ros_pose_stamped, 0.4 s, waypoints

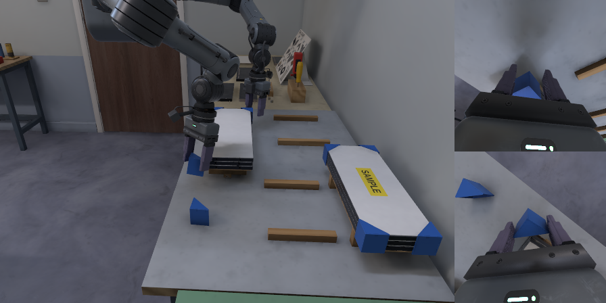R 256 -359 87, -17 -18 -97, -72 70 0, 66. L 430 71 83, -5 -5 -100, 71 -70 0, 54. Base. Camera 389 -1183 554, -5 88 -46, 100 6 0
right_pose: {position: {x: 0.2558, y: -0.3592, z: 0.0875}, orientation: {x: 0.386, y: -0.914, z: 0.049, w: 0.112}}
right_gripper: {position: 0.0660}
left_pose: {position: {x: 0.4297, y: 0.0712, z: 0.0832}, orientation: {x: 0.922, y: 0.385, z: -0.033, w: 0.016}}
left_gripper: {position: 0.0540}
base: {forward: 0.0000, left: 0.0000, turn_left: 0.000}

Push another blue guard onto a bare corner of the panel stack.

right_pose: {position: {x: 0.2634, y: -0.3507, z: 0.0875}, orientation: {x: 0.386, y: -0.914, z: 0.049, w: 0.112}}
right_gripper: {position: 0.0560}
left_pose: {position: {x: 0.4288, y: 0.0712, z: 0.0844}, orientation: {x: 0.922, y: 0.385, z: -0.032, w: 0.016}}
base: {forward: -0.0002, left: -0.0002, turn_left: 0.000}
